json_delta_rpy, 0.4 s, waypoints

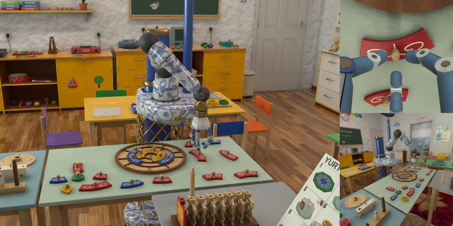R 419 81 798, -1 0 -100, -86 51 1, 30, tips 0 -22 147, 20 11 147, -20 11 147. Base. Camera 1965 -417 1480, -93 21 -31, 22 98 1

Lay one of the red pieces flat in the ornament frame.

{"arm": {"position": {"x": 1.3, "y": -1.0, "z": -20.5}, "grip": 0.09, "thumb": {"thumb_x": 0.0, "thumb_y": 8.4, "thumb_z": 0.0}, "index": {"index_x": -8.1, "index_y": -4.9, "index_z": 0.1}, "middle": {"middle_x": 7.7, "middle_y": -4.0, "middle_z": 0.0}}, "base": {"forward": -0.1, "left": 0.0, "turn_left": 0.0}}
